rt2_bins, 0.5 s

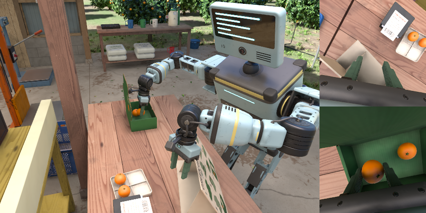R 381 -538 99, 16 -6 -98, -35 -94 0, 49. L 613 119 251, 17 1 -99, 1 -100 -1, 50. Base. Camera 1011 561 835, -51 -71 -48, -82 58 0

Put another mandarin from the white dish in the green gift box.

0 137 119 82 127 128 128 94 128 128 128 128 128 128 140 128 128 128
